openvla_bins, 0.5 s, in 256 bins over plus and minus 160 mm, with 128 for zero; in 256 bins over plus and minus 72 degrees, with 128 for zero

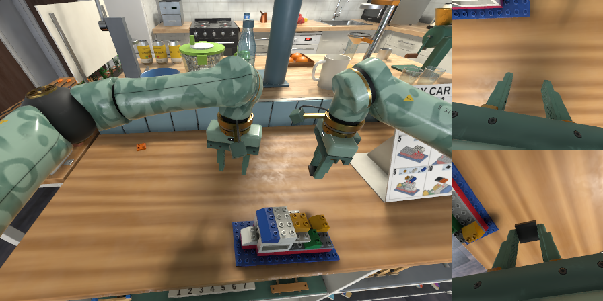R 229 44 449, -1 74 68, 17 -67 73, 31. L 17 42 446, 0 74 67, -98 -14 15, 45. Base. Head 10 42. Camera 435, 0 -74 -67

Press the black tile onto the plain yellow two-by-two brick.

82 150 51 128 116 117 0 103 126 146 129 116 116 105 128 128 128 128 128
